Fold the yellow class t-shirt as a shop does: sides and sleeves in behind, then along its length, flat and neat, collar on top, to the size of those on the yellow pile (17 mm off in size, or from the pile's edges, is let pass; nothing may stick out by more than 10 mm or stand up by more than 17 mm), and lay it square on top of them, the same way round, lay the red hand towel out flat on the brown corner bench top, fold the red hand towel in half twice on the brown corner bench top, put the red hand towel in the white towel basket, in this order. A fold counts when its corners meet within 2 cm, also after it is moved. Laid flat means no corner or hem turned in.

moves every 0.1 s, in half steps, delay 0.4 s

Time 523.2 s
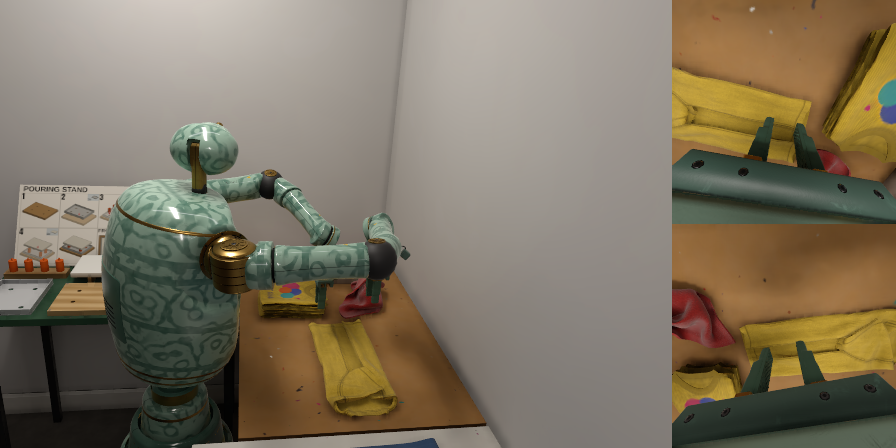C519 R539681599500600500533500405034e533617527 L502691608500600500474500597029e456615657

R488530525498502499497 L496518512496500498500
R486534529496502498497 L497522514
R487536531496502498500 L497524514496500500500
R486538533496504498500 L497524514496500500500
R486540533 L496524516496500498500
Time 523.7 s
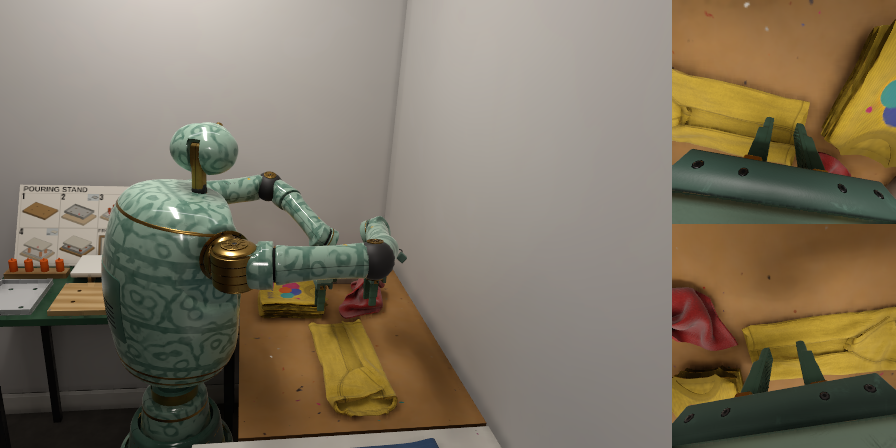C519 R537687604501600498531498405031e532620533 L502695610501600498474502597029e454618659

R483540534496502498500 L495526515496500498500
R483540534496502498500 L496526516496500498500
R486538533496502498500 L496526516496500498500
R487538531498504499500 L496524516496500498500
R488534530498504499500 L496522513
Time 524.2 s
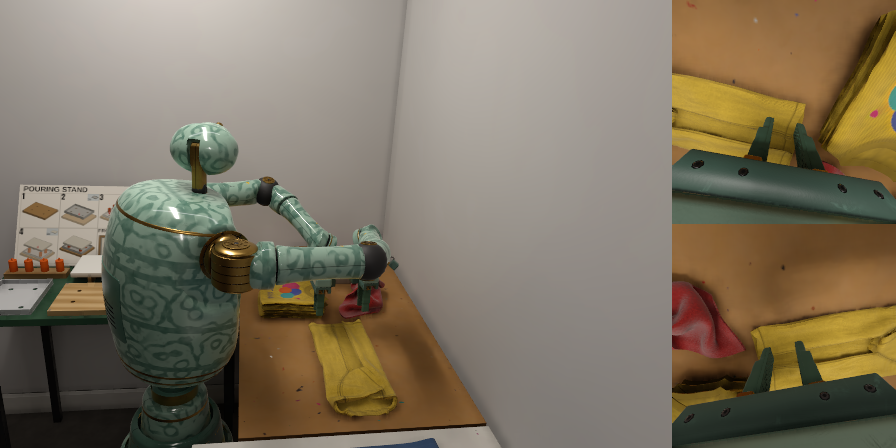C519 R534696612501600495529495404031e530625543 L501701614501600495474505596029e452623663

R487530527498502499500 L496520512498500499500
R488526523498500499500 L497516510496500498500
R491522518498500499500 L498512508
R494514513 L499508506498500499500
R496508507501502498500 L498506504
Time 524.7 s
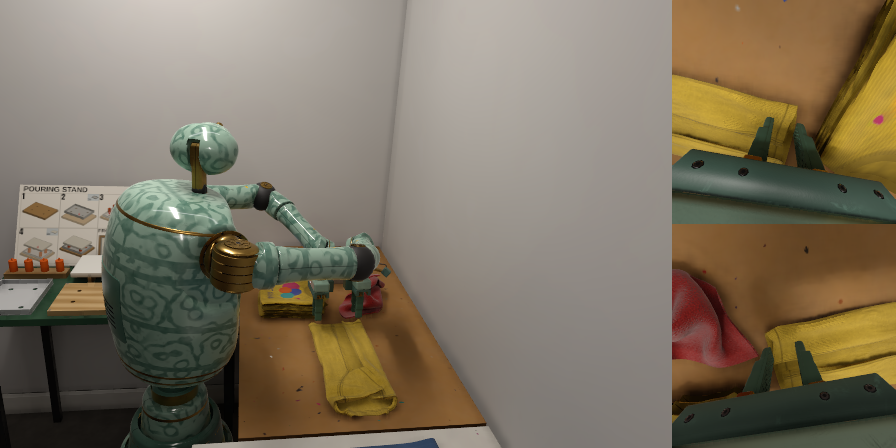C519 R530707621502600491526491404031e522633557 L500708618502600492475509596029e449629667

hold
L500500500
R500498500
hold
hold
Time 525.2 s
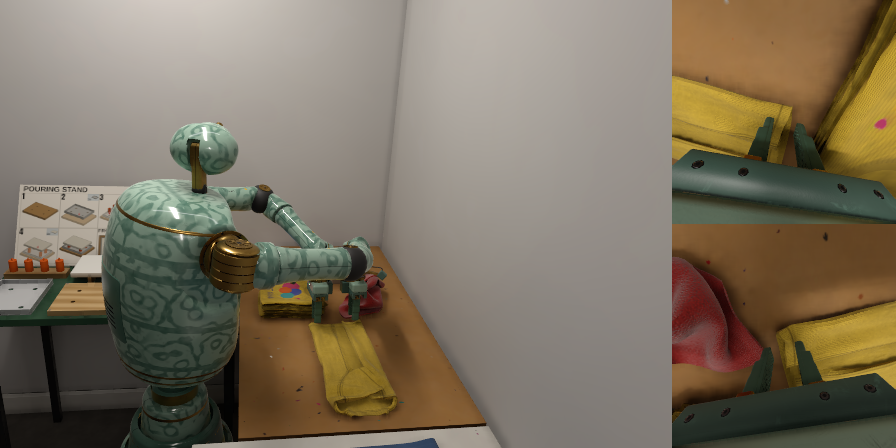C519 R528711624503599490525490404031e519635561 L500711620503599490475511596029e447631668

R498502499 L498502499
R499506497 L498504499
R501510498498500499500 L500510500
R501512498 L500512500498500499500
R501514498 L498516499
R501516498498500499500 L498516499
R501516498 L499516497
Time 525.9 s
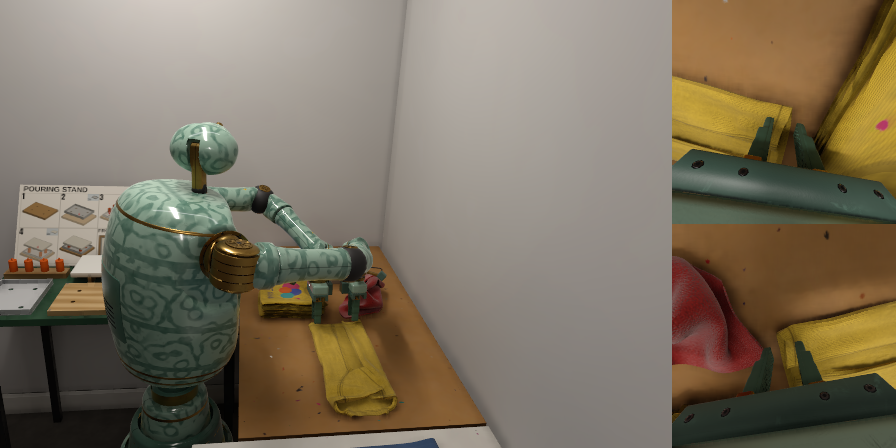C519 R528712624503600490525490404031e519636561 L500711620503599490475510596029e447632668

R499514497 L500514500498500499500
R499510497 L500510500
R501506498 L500508500
hold
hold
